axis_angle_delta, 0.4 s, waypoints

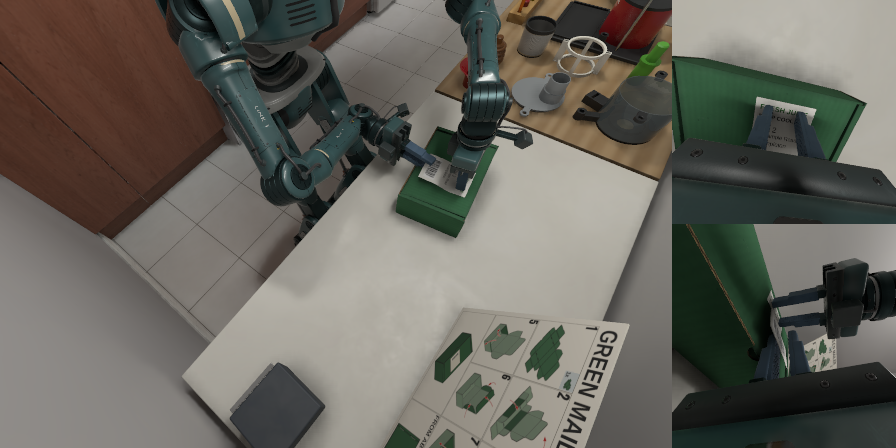R 430 -29 98, 100 -6 -8, 8 -1 100, 13. L 518 -21 92, 9 2 -100, 13 -99 -1, 30. Base. Camera 600 -526 710, -35 35 -87, 79 61 -8

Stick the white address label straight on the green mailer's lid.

right position: -0.9 -0.2 0.4; rotation: 0.28 0.90 0.32 0.2; gripper: 1.3
left position: 0.0 0.0 -1.0; rotation: 0.90 0.18 -0.40 0.3; gripper: 3.0
